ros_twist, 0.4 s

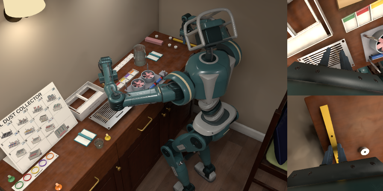R 570 -458 20, 0 0 -100, -22 97 0, 15. L 481 354 107, 0 0 -100, -45 -89 0, 29. Base. Camera -692 1093 1359, 54 -47 -70, -68 -73 -4

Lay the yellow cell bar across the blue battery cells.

right_twist: {linear: {x: -0.030, y: 0.086, z: 0.097}, angular: {x: 0.00, y: -0.01, z: 0.25}}
right_gripper: {position: 0.000}
left_twist: {linear: {x: 0.000, y: 0.000, z: 0.000}, angular: {x: 0.00, y: 0.00, z: 0.00}}
left_gripper: {position: 0.029}
cmd_vel: {linear: {x: 0.000, y: 0.000}, angular: {z: 0.000}}
